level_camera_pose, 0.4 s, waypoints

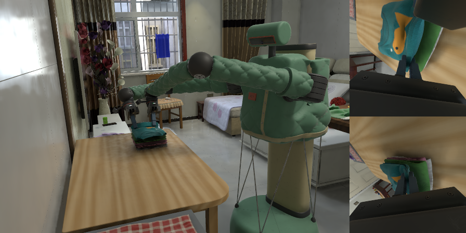R -237 406 1453, 29 77 -57, -19 63 76, 8. L -137 407 1485, 7 77 -64, -26 63 73, 10. Camera 493, -1 24 97, 100 5 0
R441602613529577443481563576008 L466602621507577436474563573010

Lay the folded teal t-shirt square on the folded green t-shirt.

R441602613529577443481563575028 L466602621507577436474563573028
